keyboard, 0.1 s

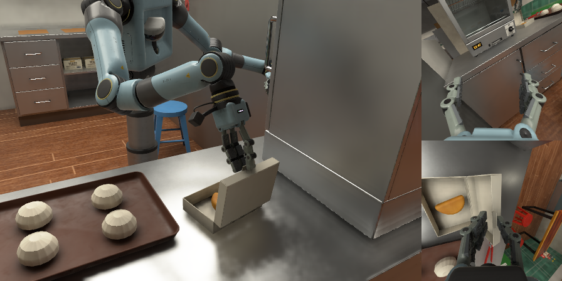R 90 382 662, 31 87 -38, 57 -49 -66, 20. L 348 466 1565, 14 14 -98, -90 43 -6, 104. Camera 542, 1 44 90, 100 -3 0

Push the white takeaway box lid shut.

R> a9 f1 w12 k1
